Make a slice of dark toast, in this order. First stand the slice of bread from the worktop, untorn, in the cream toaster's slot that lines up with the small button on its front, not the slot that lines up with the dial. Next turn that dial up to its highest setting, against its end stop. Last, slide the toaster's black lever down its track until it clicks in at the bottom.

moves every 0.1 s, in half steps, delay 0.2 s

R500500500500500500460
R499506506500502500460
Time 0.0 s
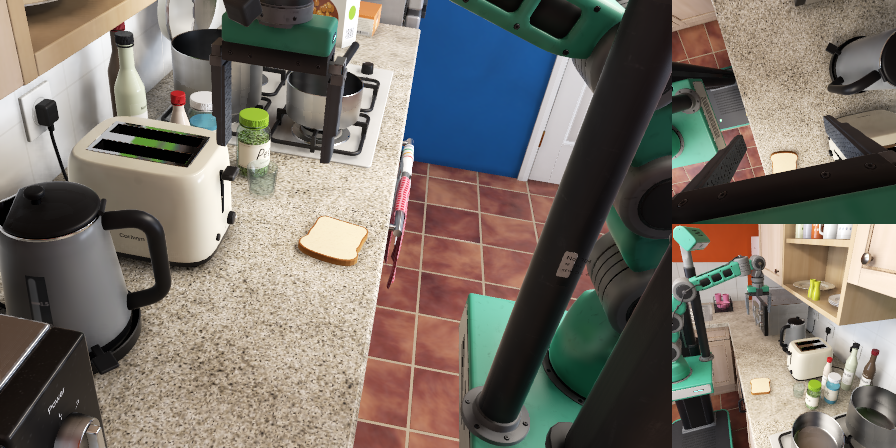C535 R490585410500600500401500516110e579545404

R498514516500506500460
R496530536500514500500
R494546554500524500460
R495560570500530500460
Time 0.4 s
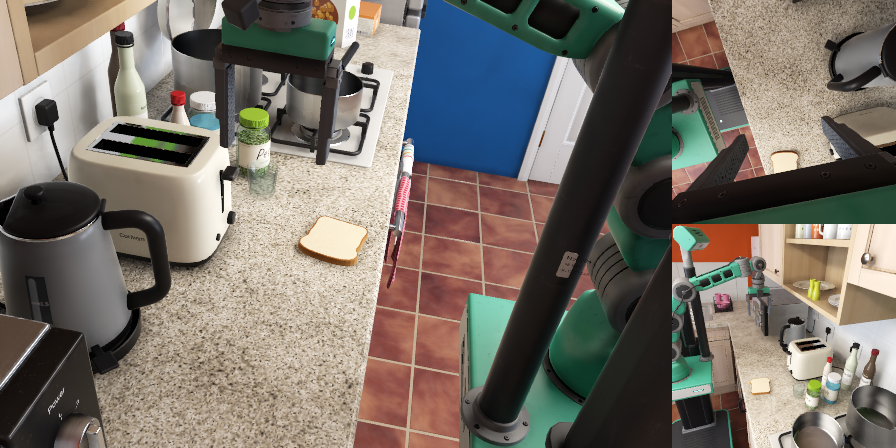C535 R490588413500600500402500521094e579545405

R498568576500532500460
R502570577500532500460
R506572579502534500463
R512574582502534502500
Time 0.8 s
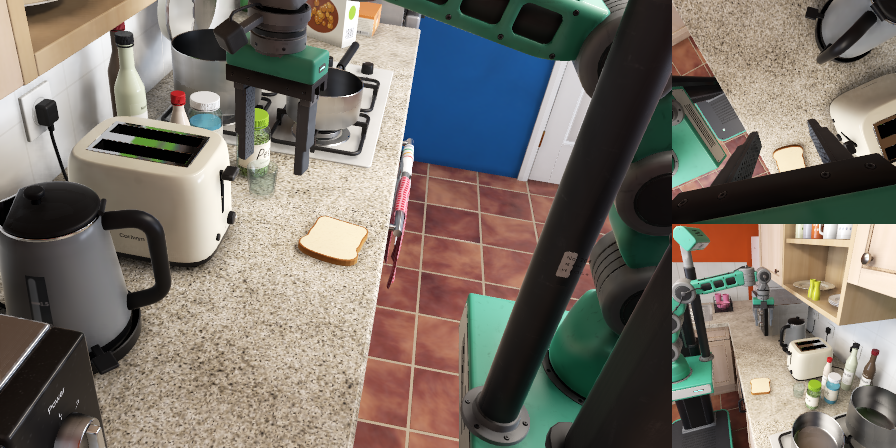C535 R489602428501600500409501542058e579545408

R520576580500534502500
R526574577500534500500
R528574575502536500500
R535574574502536500500
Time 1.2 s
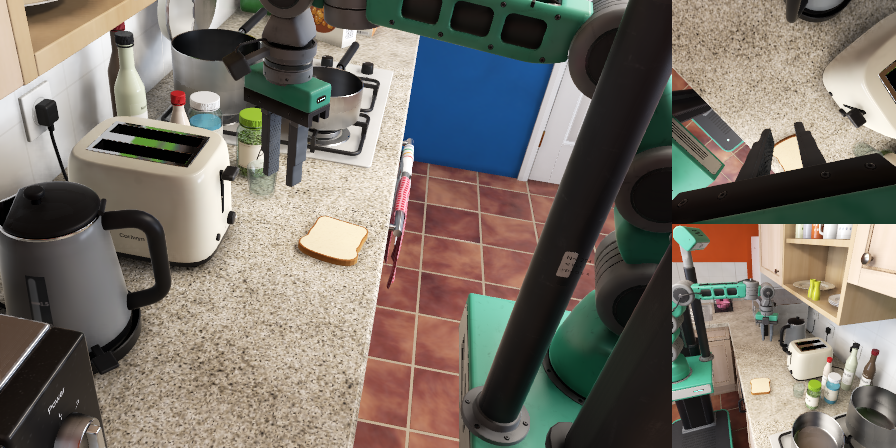C535 R493617445500600499423501564030e580546413

R541572571502534500500
R545574569502534500500
R549574565502534500500
R552570560500534500500
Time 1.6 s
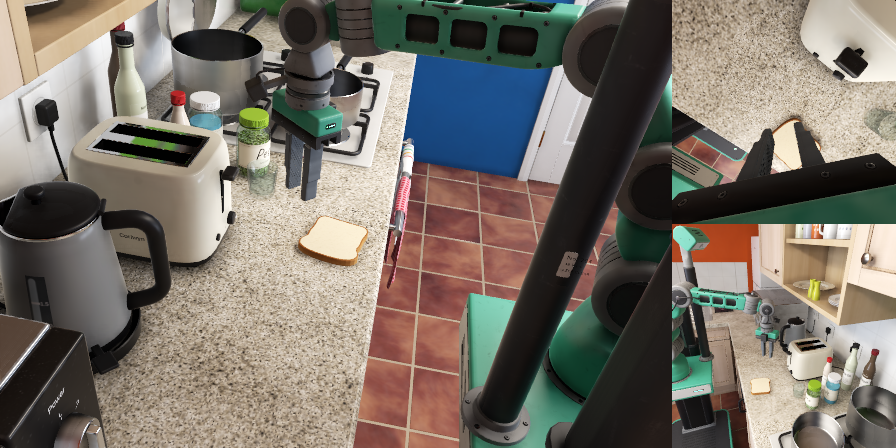C535 R501633460500600500442500581030e581547418

R551568554500532500500
R544568543502526500500
R535564532502520500500
R522550518502512500500
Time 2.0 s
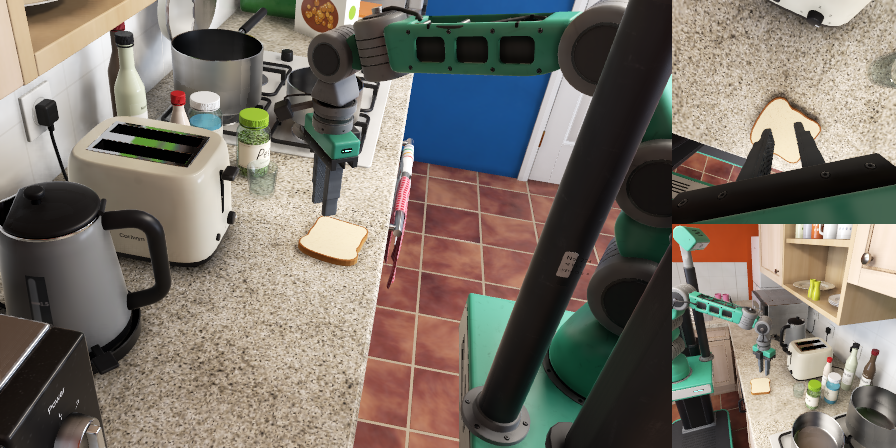C535 R511648472500600499462501592030e583549422

R509536509
R502520502
hold
hold
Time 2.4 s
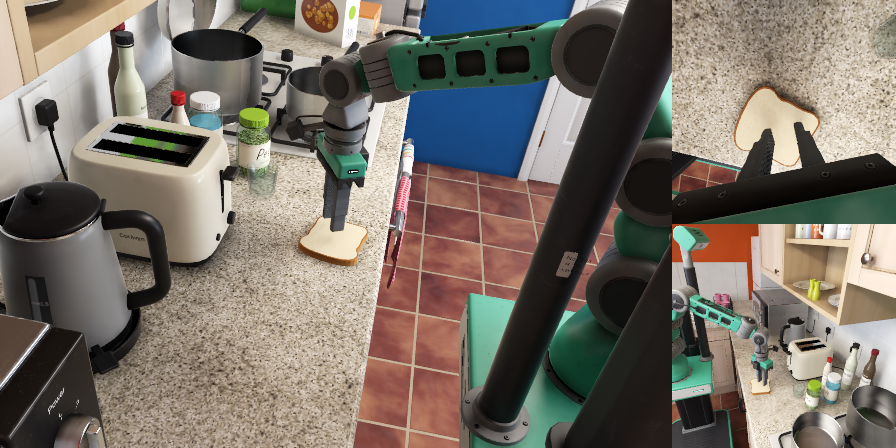C535 R514656474500600500467500594030e582550423

hold
hold
R500506500
R500514502
R500520502
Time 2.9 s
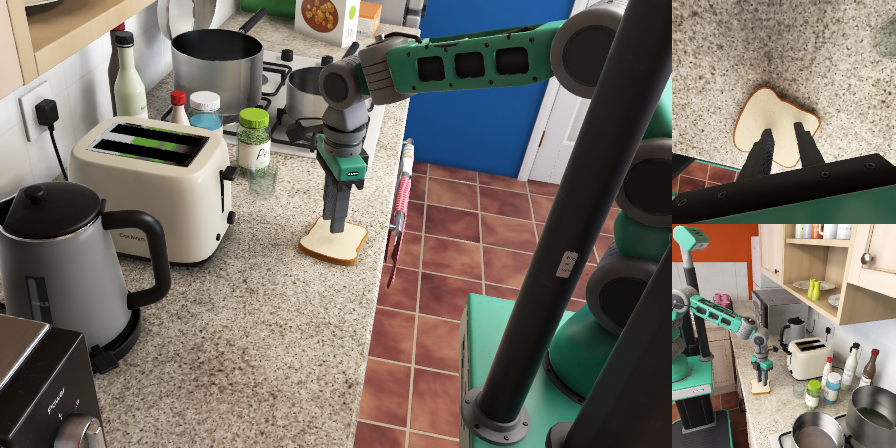C535 R514657474500600500466500594030e582550423

R498522502
R500518500
R500512500
hold
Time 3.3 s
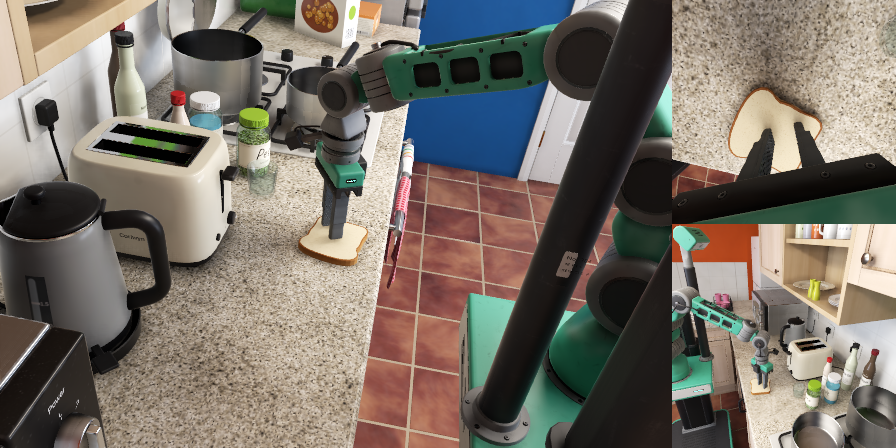C535 R514661475500600500466500594030e580551425

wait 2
R502500500500498500500
R502500498500496500500
R506500497500488500500
R511500495500480500500
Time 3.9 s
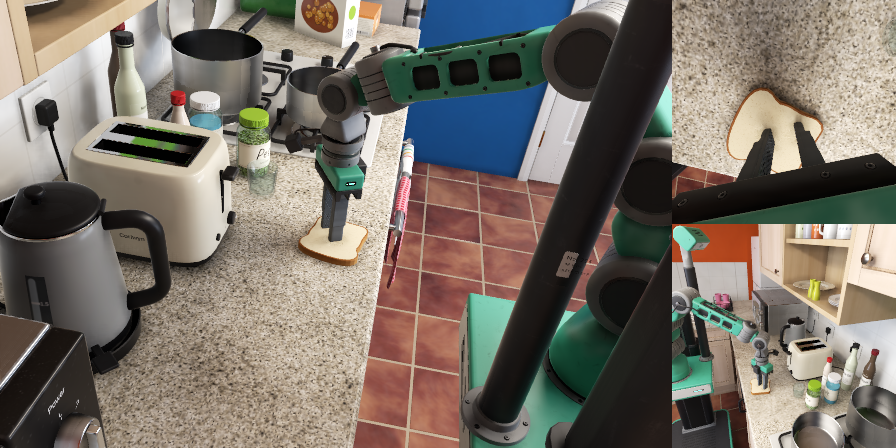C535 R514661475500600500466500594030e580551425

R515500495500472500500
R517500494500468500500
R519500494500464500500
R519500492500462500500
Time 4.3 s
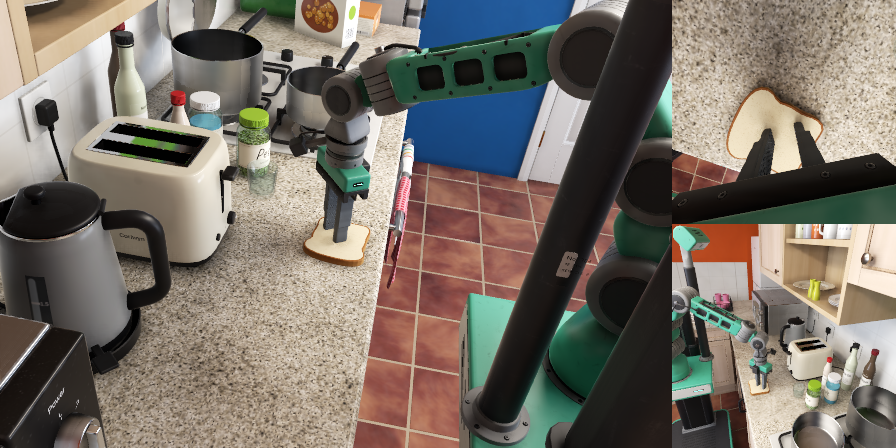C535 R516661474500600500451500587030e582550423

R519500492500462500500
R519500492498462500500
R521500492498462500500
R521502492500462498500
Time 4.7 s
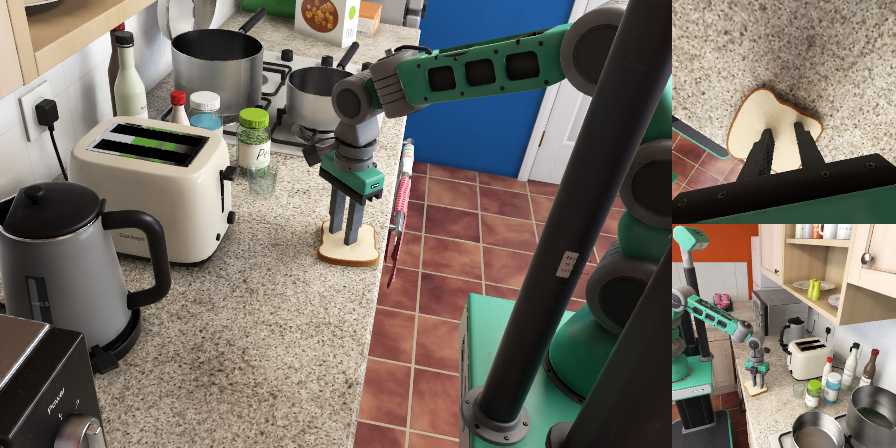C535 R520661472499600500429499571030e585548422

R519500492500462498500
R519500492500464500500
R519500494500464500500
R519500492500464500500
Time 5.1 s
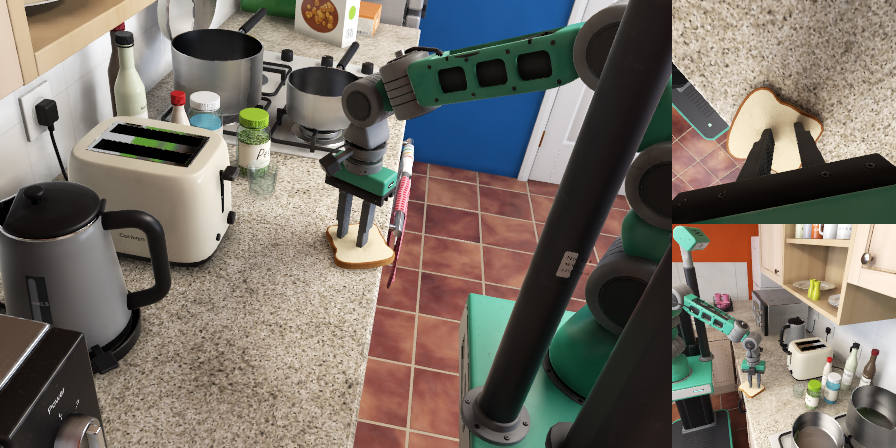C535 R524661470500600500411500546030e588547420

R517500494500466500500
R517500494500470500500
R513500495500478500500
R506500497500486498500
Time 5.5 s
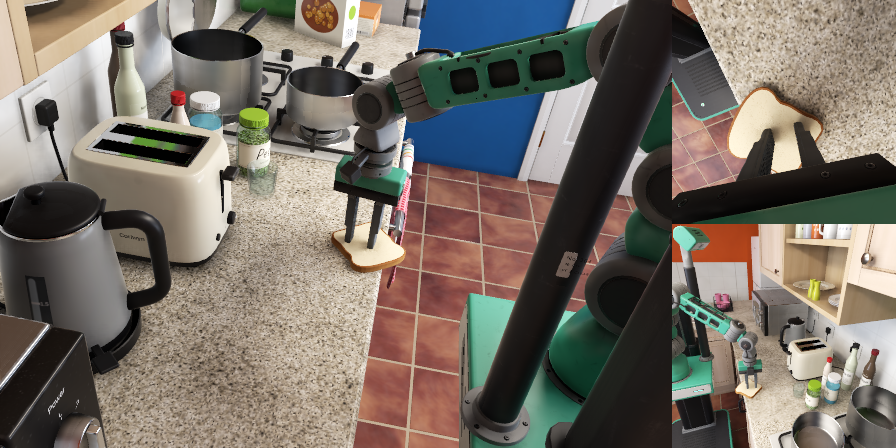C535 R528661469500600500403499525030e591546418

hold
R502502500500498500500
hold
hold
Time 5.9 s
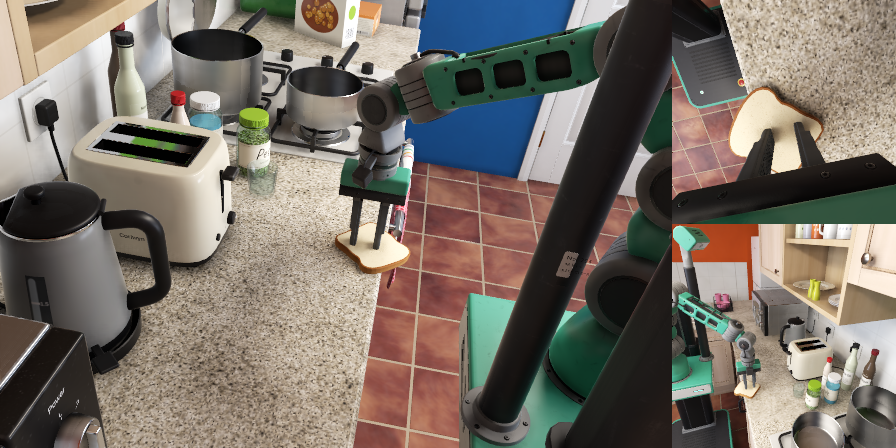C535 R529661468500600500401500517030e591546418

R500500500
R500498500
R500492500
R502486500500500502530
R506478501501500506500
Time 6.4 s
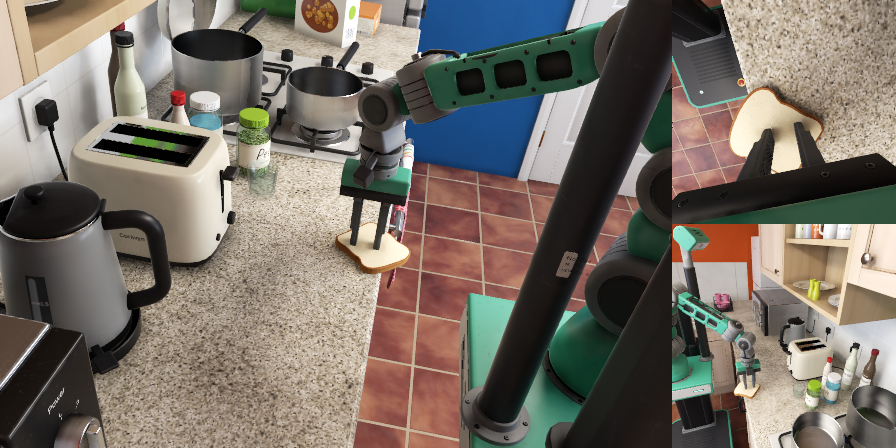C535 R529661468500600500401500516030e592546417

R514478499503500514500
R526482499504500523500
R536490500505500529500
R542496498504500535500
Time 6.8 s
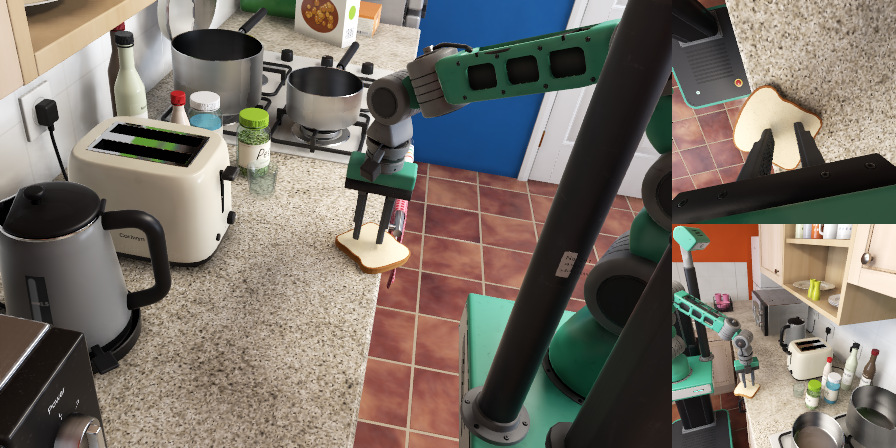C535 R531657468493600502402492516032e599543413

R545498497504500537500
R547496497506500539500
R546496499506500539500
R544496499506500539500
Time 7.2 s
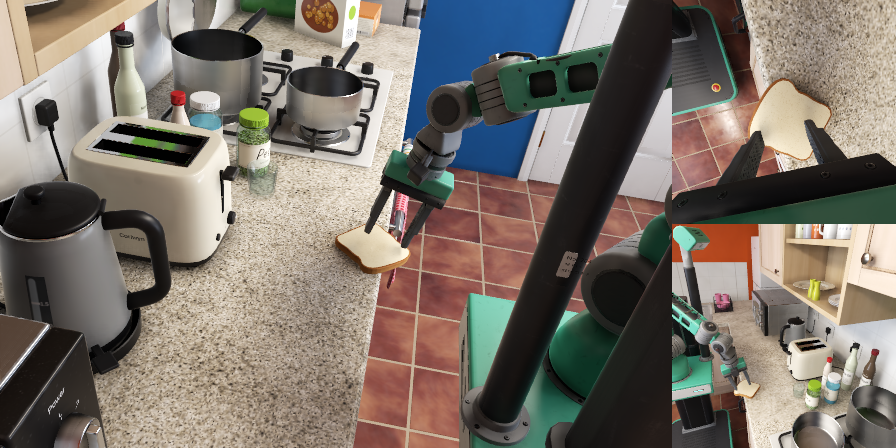C535 R540656468468595505407468515060e611542402

R538500498506500537500
R532506497506500537500
R524514499506500539500
R514522499504500539500
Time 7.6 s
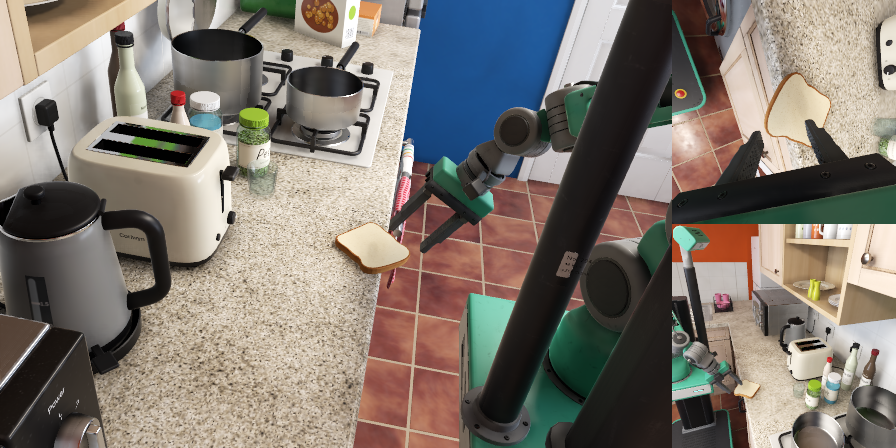C535 R549656467443582510419442513060e612543396

R508526501506500537500
R508528501506500537500
R508526499506500537500
R506524499504500535500
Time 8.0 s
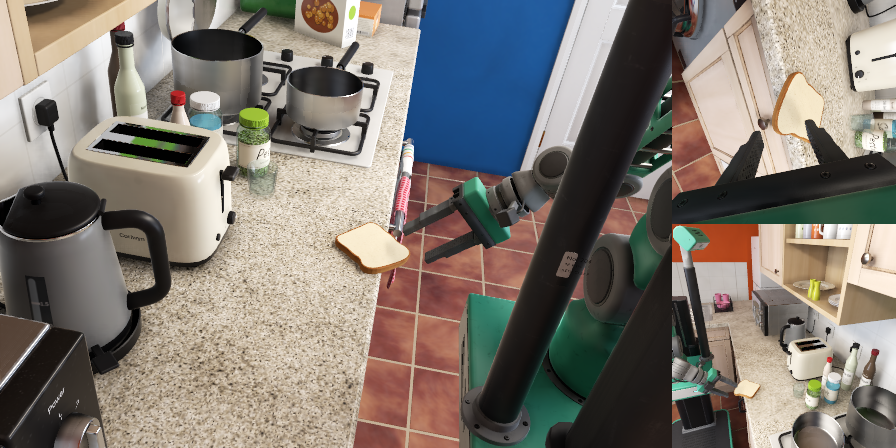C535 R552660467423563513438422510060e613547414

R504520498505500529500
R504514498504500519500
R504508498503502510500
hold
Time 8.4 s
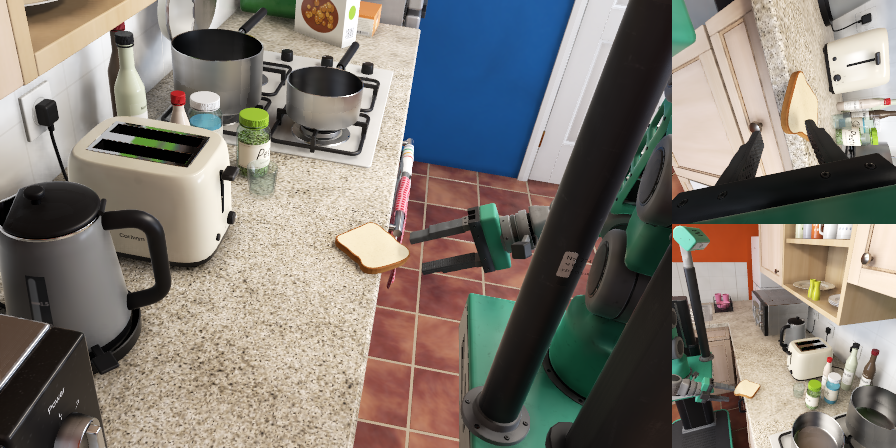C535 R553665467411543514457410507060e623557431

hold
hold
R494500501
R486502503
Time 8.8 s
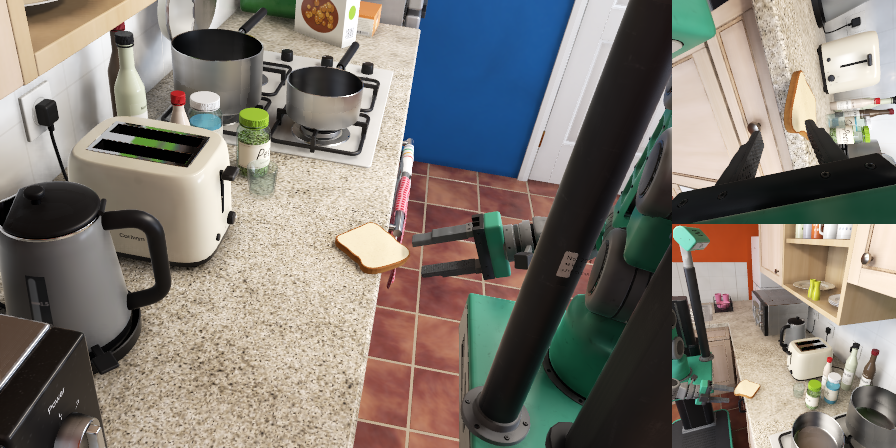C535 R553665467410540515460409506060e624558432

R476502503
R465502504
R457502506
R453500507500500500460
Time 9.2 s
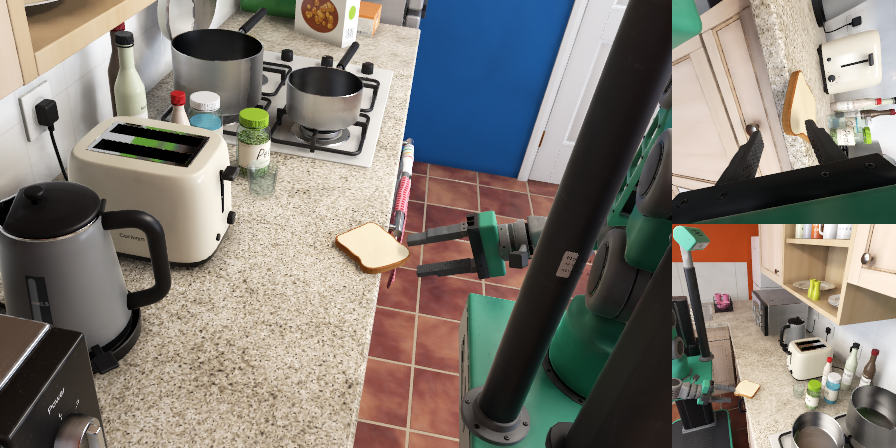C535 R550665468410541515460409507060e621559434

R457498510500500500460
R463494508500500500460
R477490504
R488486501500500500460
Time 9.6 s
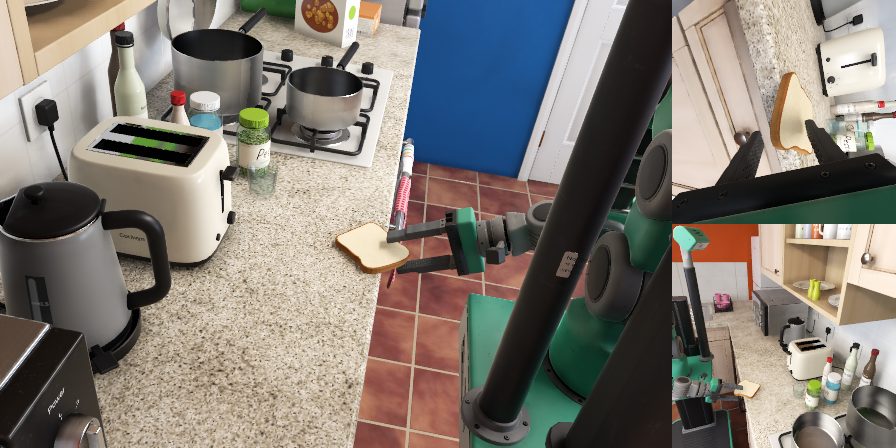C535 R540665469410541515460409507059e616559436

R496484500500500500465
R500484500
R502482500
R502482500
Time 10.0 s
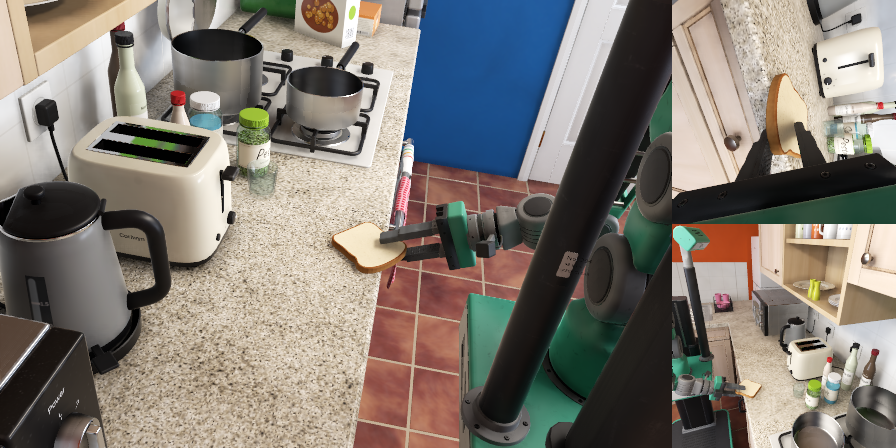C535 R538663469410541515460409507023e614556433

R502482500500500500497
R502482500
R502482500
R502488500500500502503
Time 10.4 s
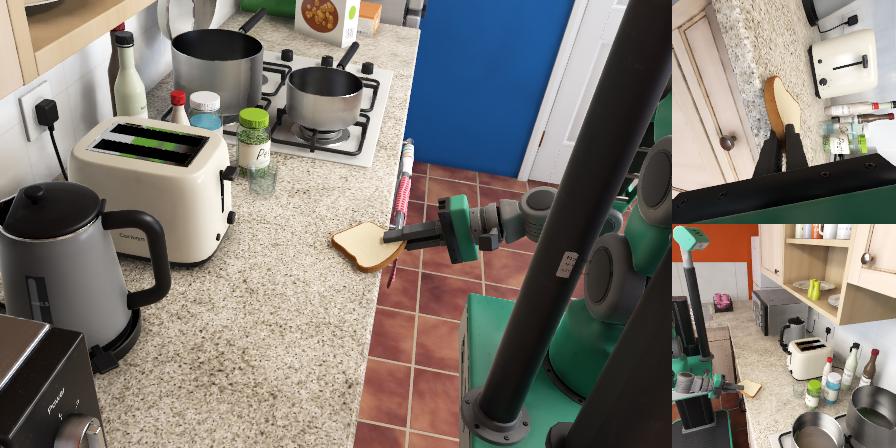C535 R538659470410541515459409507007e614554429

hold
hold
R498490500502498496500
R494478499507496495500
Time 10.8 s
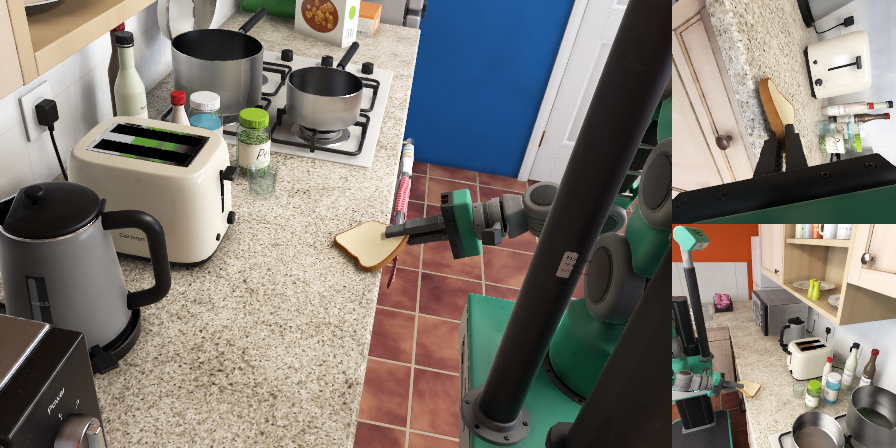C535 R539657470410540515460409507010e614553428

R490462501513492489497
R486446503518488484500
R480436502522486480509
R472432499524484480500
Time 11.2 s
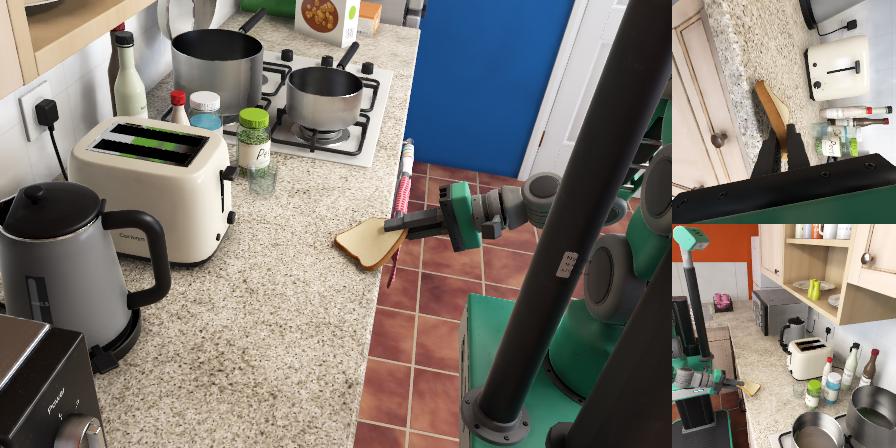C535 R537651470412545514455411499010e612547417

R462434496526482485500
R450434493530480487500
R441436490531478489500
R437436485531478491500
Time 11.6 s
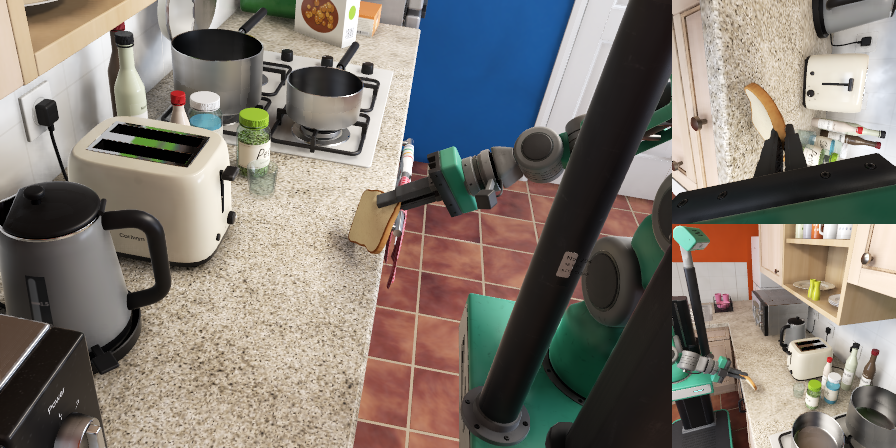C535 R529636469417554513445421474009e611543400

R437438485529478491500
R437440485529478491500
R437440487531476491500
R435438487531476491500
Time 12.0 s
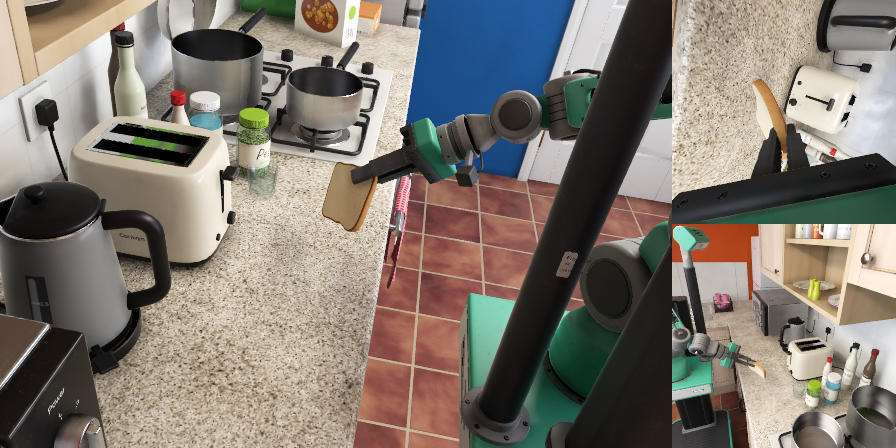C535 R516623466419557512445433449009e615542394

R437440487531476491500
R435438487531476491500
R435440485531478489500
R435436485531478491500
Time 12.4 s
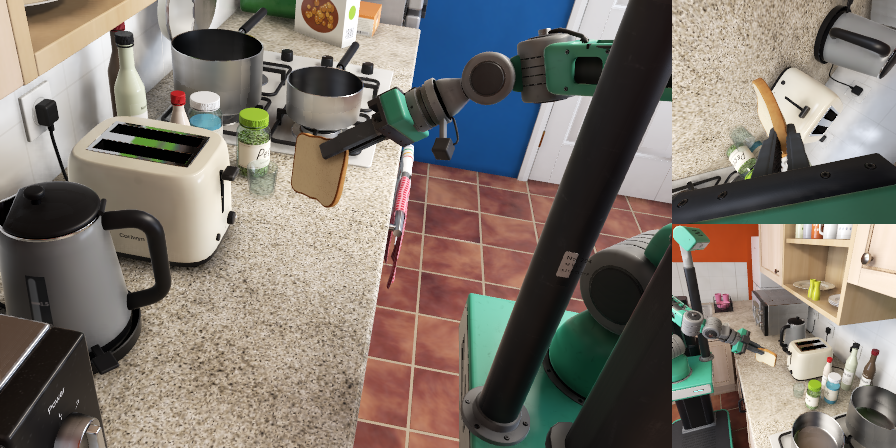C535 R504612464421560511451449429009e616542395

R435438485531476491500
R433442489531478491500
R426452492529480493500
R422462494524482497500
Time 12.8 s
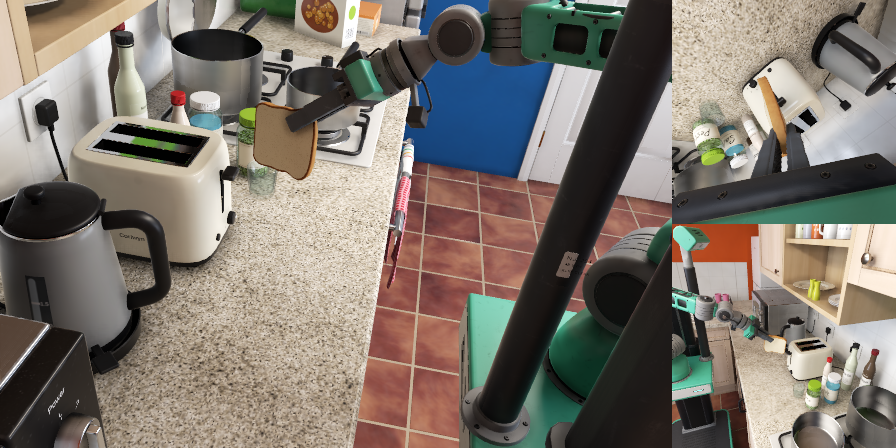C535 R490599461423563512462470413009e613541400

R414478499520484500500
R403490500518486504500
R397498501517488506500
R397500503517488506500
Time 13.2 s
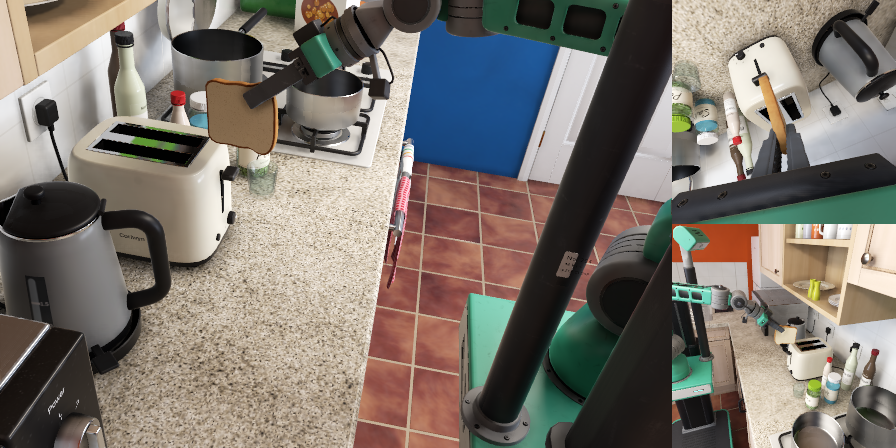C535 R473593460424563513473486405009e603541407

R401500506515490506500
R409502507514492505500
R423502506510494505500
R439504506506496505500
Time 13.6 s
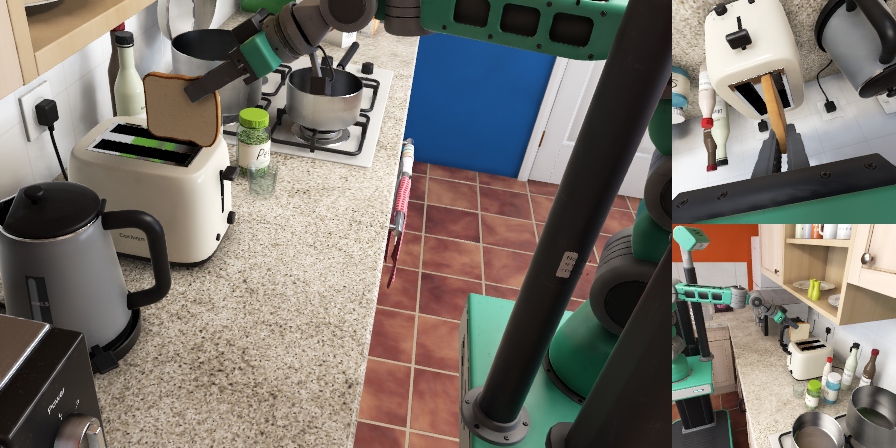C535 R451593460421560513481497402009e587545414

R461504506
R477502504
R492500503
hold
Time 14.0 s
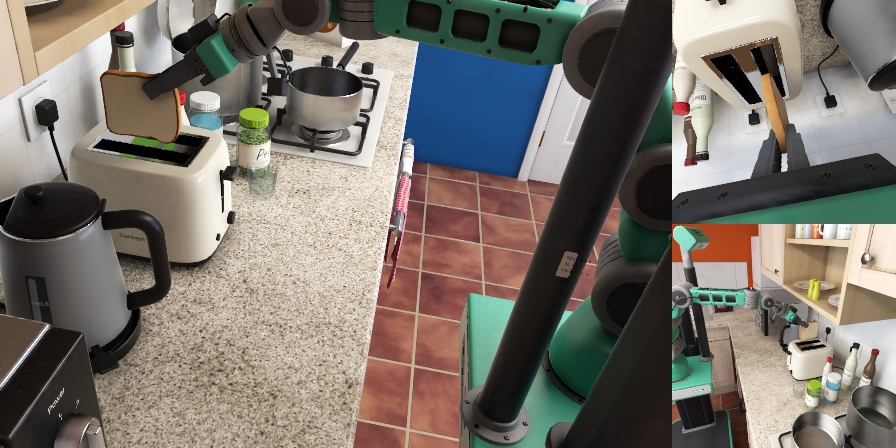C535 R440594461420558513484500401009e580548417

hold
hold
hold
R500498500
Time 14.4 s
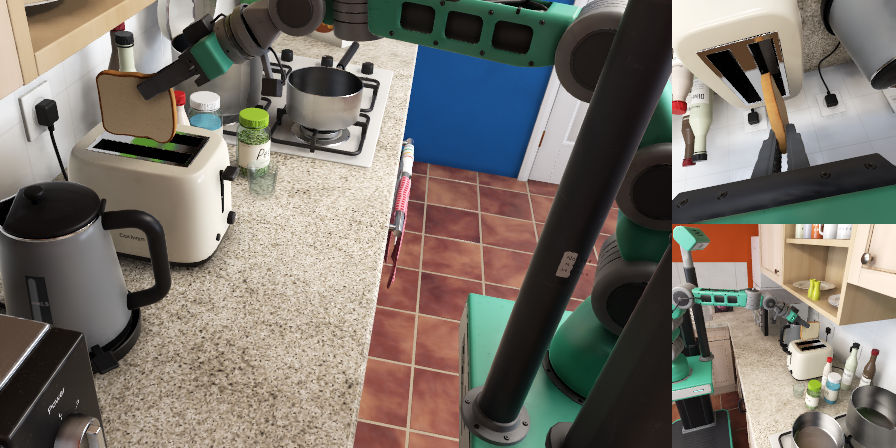C535 R439594462419558513484500401009e579548417

hold
R500496500
hold
hold
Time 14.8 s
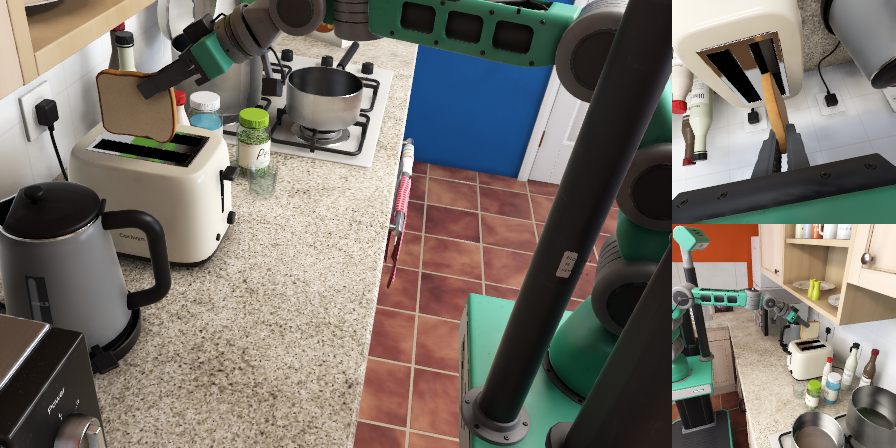C535 R439594462419558513484500401009e579548417

hold
R500504498
R500510498
R500518498
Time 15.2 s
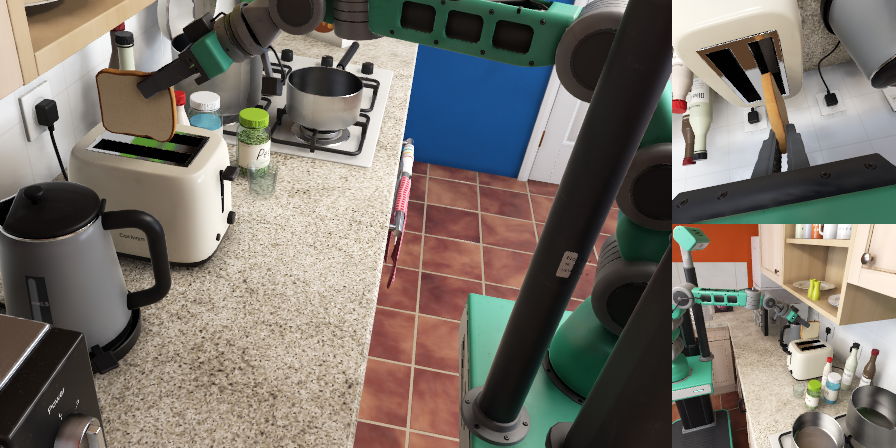C535 R439593462419558513484500401009e579548417

R500524498
R500528498
R500532498
R500530500
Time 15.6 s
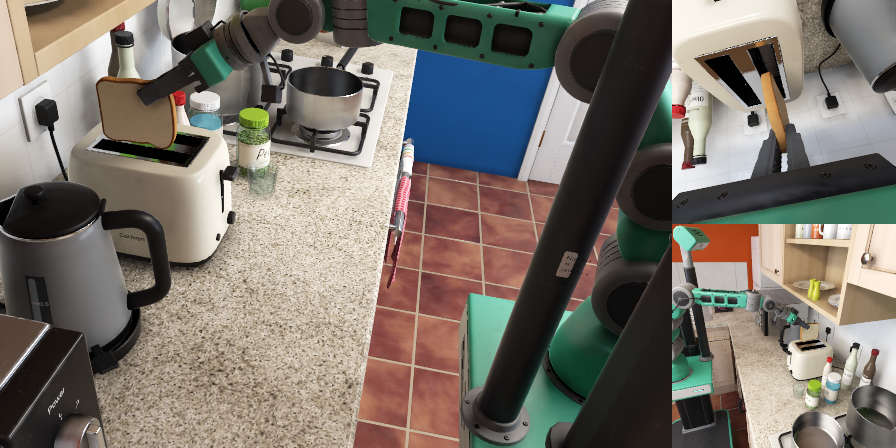C535 R439598461419558513484500401009e579549417

R502530500
R502534500
R502538500
R500538500
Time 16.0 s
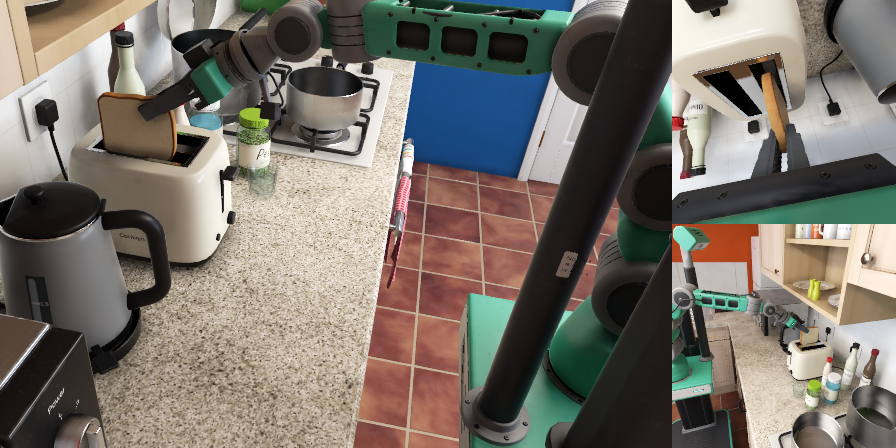C535 R439604461419558513484500401009e579549417

R500536500
R500532500
R500526500
R500516500
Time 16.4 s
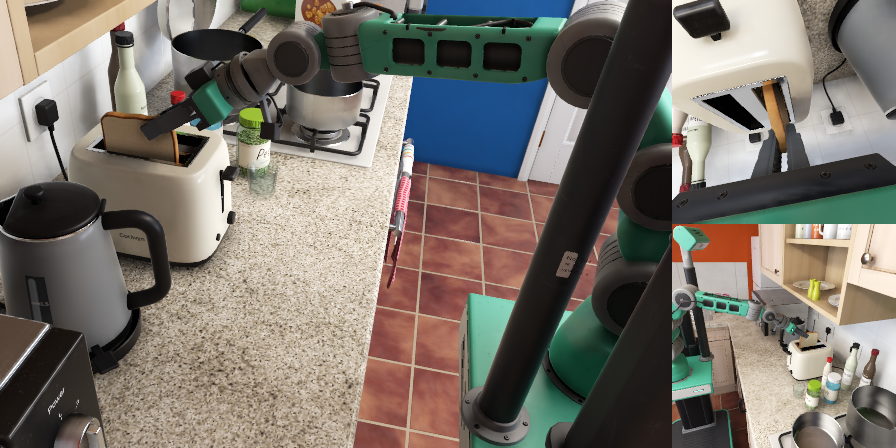C535 R439612461419558513484500401009e577551418

R500508500
hold
hold
hold
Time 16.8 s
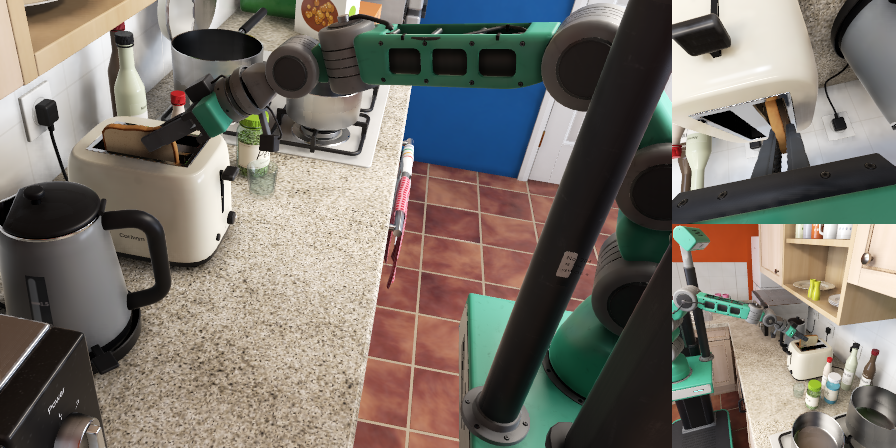C535 R439615461419558513484500401009e577551418

R502498500500500500539
hold
R500500500
hold
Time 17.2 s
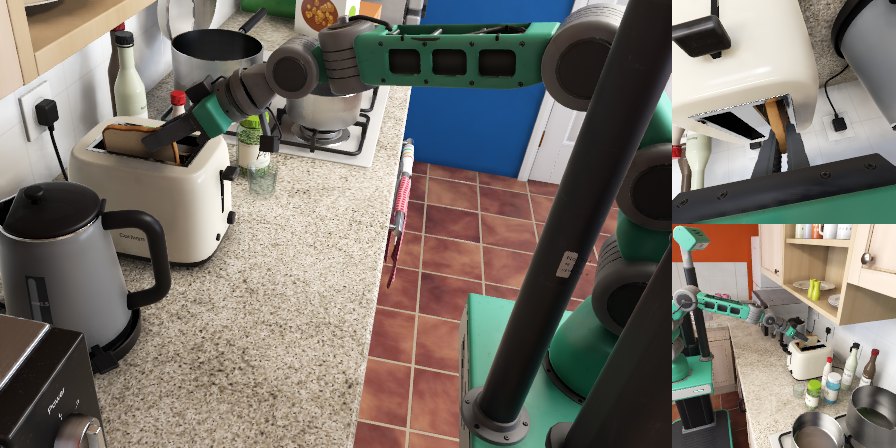C535 R439615461419558513484500401009e577551418

hold
hold
hold
hold
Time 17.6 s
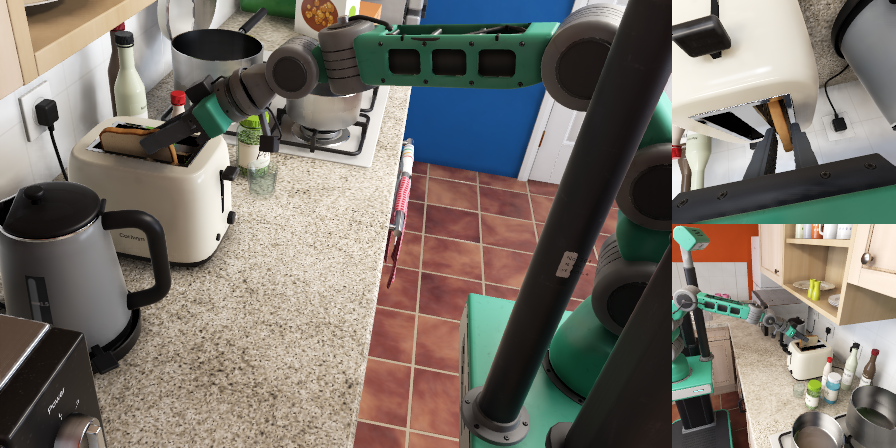C535 R439615461419558513484500401034e577551418

hold
hold
hold
hold
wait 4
